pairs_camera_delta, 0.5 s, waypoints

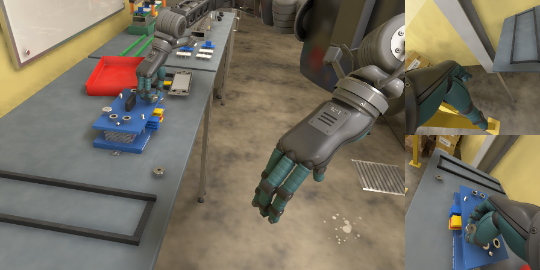R -153 -123 957, -4 83 55, -60 42 -68, 21, tips 15 29 124, 25 64 125, 5 65 125, -10 41 57. L 129 76 443, -5 83 56, 85 -26 46, 96, tips 15 12 123, 21 -106 124, 4 -106 125, -12 -107 122. Base. Camera 533, 5 -83 -56

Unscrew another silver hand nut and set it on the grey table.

R: position x=+0 y=-1 z=-2 rotation rx=+2.1 ry=-38.4 rz=-25.9 grip=-15 thumb thumb_x=+1 thumb_y=+18 thumb_z=-6 index index_x=-2 index_y=-11 index_z=-3 middle middle_x=+0 middle_y=-9 middle_z=-3 ring ring_x=+0 ring_y=+1 ring_z=-1 | L: position x=+0 y=+0 z=+0
